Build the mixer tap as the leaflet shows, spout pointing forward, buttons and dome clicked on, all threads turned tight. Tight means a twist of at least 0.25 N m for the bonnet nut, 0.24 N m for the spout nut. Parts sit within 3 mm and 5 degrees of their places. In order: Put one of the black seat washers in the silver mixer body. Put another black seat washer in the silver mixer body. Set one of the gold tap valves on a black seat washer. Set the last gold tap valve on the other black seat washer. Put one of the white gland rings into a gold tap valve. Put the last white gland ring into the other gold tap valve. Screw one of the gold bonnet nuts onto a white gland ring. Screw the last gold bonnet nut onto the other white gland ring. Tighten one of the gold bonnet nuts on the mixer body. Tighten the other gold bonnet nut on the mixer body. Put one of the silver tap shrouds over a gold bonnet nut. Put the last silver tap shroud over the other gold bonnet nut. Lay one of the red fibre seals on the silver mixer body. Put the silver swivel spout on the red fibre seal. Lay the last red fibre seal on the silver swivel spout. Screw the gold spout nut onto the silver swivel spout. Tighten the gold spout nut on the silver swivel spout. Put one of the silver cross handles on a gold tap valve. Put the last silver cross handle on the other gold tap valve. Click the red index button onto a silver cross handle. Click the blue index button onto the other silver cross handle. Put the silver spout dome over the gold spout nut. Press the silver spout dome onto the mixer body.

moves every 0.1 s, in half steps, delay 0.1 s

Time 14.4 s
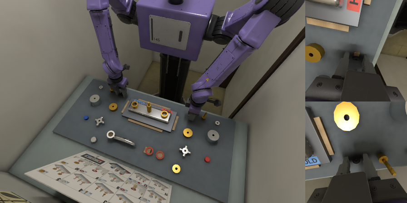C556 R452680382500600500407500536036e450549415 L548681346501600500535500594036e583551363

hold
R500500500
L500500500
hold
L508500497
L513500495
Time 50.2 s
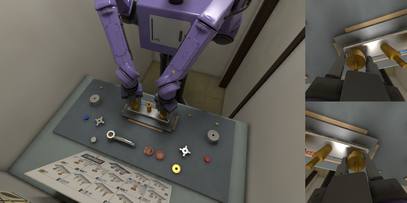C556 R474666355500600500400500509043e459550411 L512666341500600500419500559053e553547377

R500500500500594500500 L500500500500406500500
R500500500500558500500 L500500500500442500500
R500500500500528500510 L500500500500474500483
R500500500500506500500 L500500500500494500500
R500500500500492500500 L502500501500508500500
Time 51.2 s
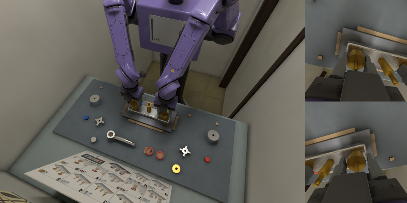C556 R474666355500600500404500528053e460550411 L511666341500600500410500543043e553547377

R500500500500360500500 L502500501500640500500
R500500500500358500500 L502500501500642500500e559518445
R500498500499356502500 L502500501500644500500
R500498500499356502500 L502500501500644500500
R502500501500356500500 L502500501500644500500
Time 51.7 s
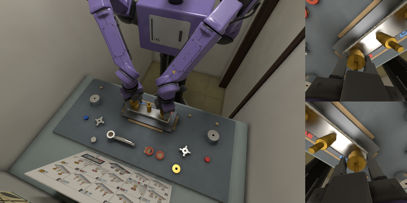C556 R474666355500600500426500433053e444555410 L511666341500600500489500599043e564551366

R502500501500358500500e429544497 L502500501500644500500
R500500500500358500500 L502500501500642500500
R500500500500358500500 L502500501500642500500
R500500500500358500500 L502500501500642500500e552550455
R502500501500356500500 L500500500500644500500
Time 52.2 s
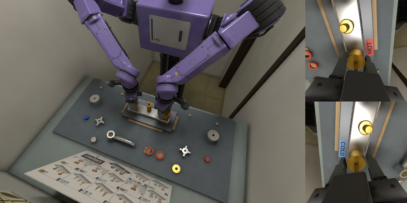C556 R474666355500600500521500402053e431565410 L511666341500600500580500559043e575559356

R502500501500356500500 L500500500500644500500
R501500503500356500500e454554501 L500500500500644500500
R499500502500358500500 L500500500500644500500
R499500502500358500500 L502500501500644500500
R500500500500360500500 L502500501500640500500e533550475
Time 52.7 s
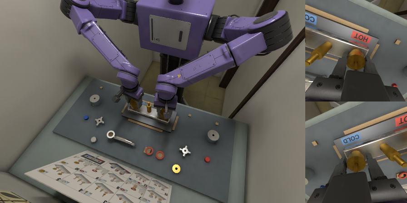C556 R474666355500600500595500468053e422576410 L511667341500600500592500460043e584570349

R500500500501380498500 L502500501500620500500
R500500500500406500500e479536502 L500500500500594500500
R500500500500442500500 L500500500500558500500
hold
hold
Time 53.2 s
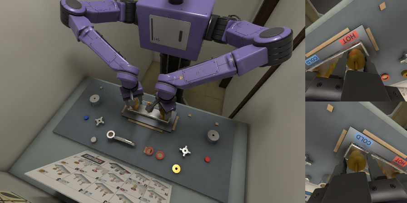C556 R474666355499600500592500539053e418582410 L511667341500600500542500409043e587576346

hold
hold
R500500500500504500483 L500500500500498500510
R500500500500508500500 L500500500500492500500
R500500500500528500500 L502500501500472500500
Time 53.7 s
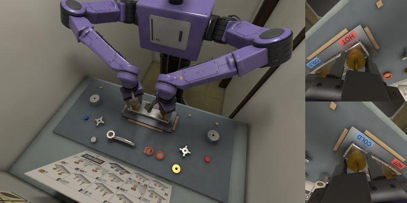C556 R474666355500600500592500540044e418582410 L511667341500600500542500409053e587576346

R500500500500552500500 L502500501500448500500
R500500500500586500500 L499500502500414500500
R500500500500614500491e520462500 L498500499500384500500e478462516
R500500500500634500500 L500500500500366500500
R500500500500642500500 L500500500500358500500
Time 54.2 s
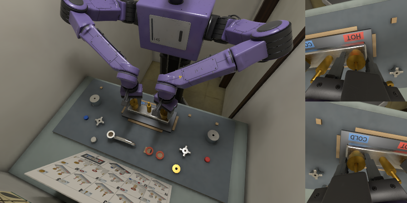C556 R474666355500600500598500479044e422576410 L512667341500600500587500451053e584570349

R500500500500644500500e535452500 L500498500500358500500e466452527
R500500500500644500500 L500498500500356500500
R500500500500644500500 L500498500500356500500
R500500500500644500500e549450502 L500500500500356500500
R500500500499644502500 L500500500500356500500
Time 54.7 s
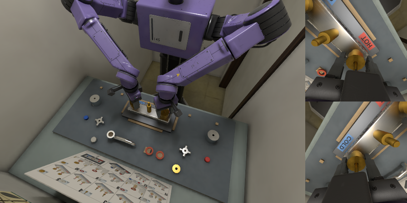C556 R474666355501600500531500405044e430565410 L511667341500600500587500550053e576559356

R500500500499644502500 L501500498500356500500
R500500500499644502500e561456501 L501498498500358500500
R500500500500644500500 L500498500500358500500
R500500500500644500500 L500498500500358500500e447470547
R500500500500642500500 L500500500500356500500
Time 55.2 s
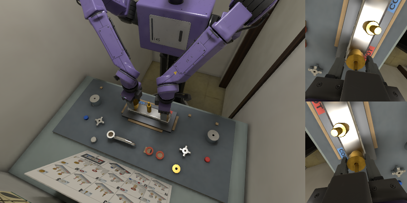C556 R474666355500600500434500425044e443556410 L512667341500600500501500600053e564551366

R500500500502642501500 L500500500500356500500
R500500500502644501500 L500500500500356500500
R500500500500644500500 L500500500500358500500
R500500500500640500500 L501500498500362500500
R500500500499620502500 L500500500500380500500
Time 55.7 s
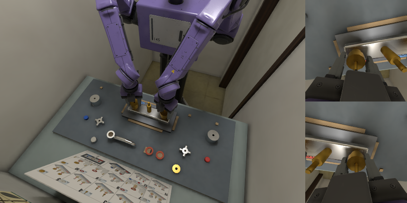C556 R474666355500600500402500519044e459551411 L512667341500600500414500551053e553547376

R500500500500594500500 L500498500500406500500
R500500500500558500500 L500498500500442500500
R500500500500528500510 L500500500500474500483
R500500500499506502508 L500500500500494500500
R500500500499492502500 L500500500500508500500
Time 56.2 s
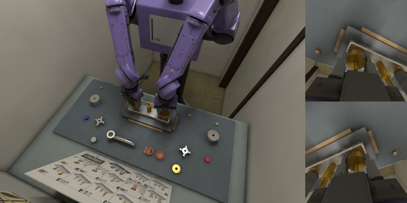C556 R474666355500600500419500559052e465550411 L511667341500600500401500510044e548547381

R500500500500472500500 L500500500500528500500
R500498500500448500500 L500500500500552500491
R500500500500414500500e449508497 L500500500500588500500
R500500500500384500500 L500500500500616500500
R500500500500366500500 L500500500500634500500
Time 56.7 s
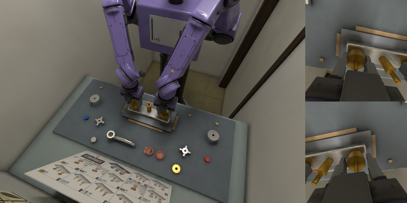C556 R474666355500600500402500519052e459551411 L512667341500600500414500551044e553547377

R500500500500358500500 L500500500500640500500e559514445
R500500500500358500500 L500500500500642500500
R500500500500358500500 L500500500502644501500
R500500500500358500500 L500500500502644501500
R500500500500356500500e427540496 L499500502503644499500
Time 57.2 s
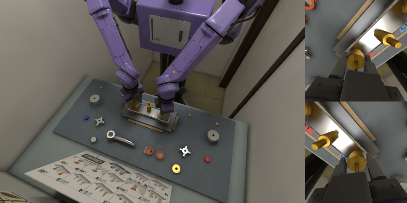C556 R474666355500600500433500426052e443556410 L512667341500600499500501600044e564551366

R500500500500356500500 L499500502503642499500
R500500500500356500500 L499500502503642499500
R499500502500358500500 L499500502503642499500
R499500502498358499500e443552501 L499500502503644499500e556554452
R499500502498358499500 L499500502503644499500
